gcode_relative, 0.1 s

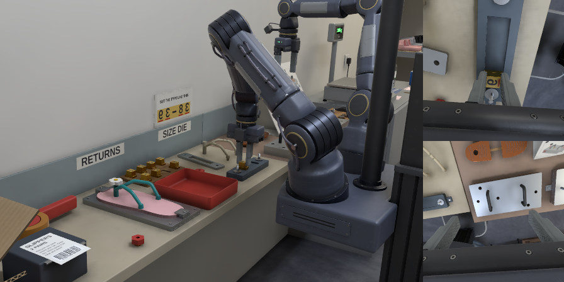R 443 -365 1101, 0 0 -100, 0 -100 0, 110. L 390 -22 847, 0 1 -100, -100 -8 0, 21. Camera -426 1311 1351, 56 -78 -27, -81 -59 4

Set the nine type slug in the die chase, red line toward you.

T2 G91 G1 X0.2 Y1.3 Z-1.5 A0.0 B0.0 C0.0 S0.0
